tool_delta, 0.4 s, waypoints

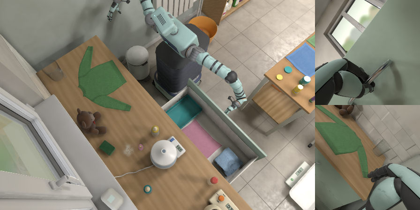R -341 1407 1300, 0 100 0, -73 0 -68, 81, tips 13 -10 103, 18 89 104, 3 90 105. L 500 1769 625, -57 57 -59, 40 82 42, 0, tips 11 -43 102, 17 -46 104, 3 -48 103. Base. Camera 1883, -1 93 38, 100 1 0

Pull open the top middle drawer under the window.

R499500500500500500500 L500500493500500500500t507471482i499517491m501505497
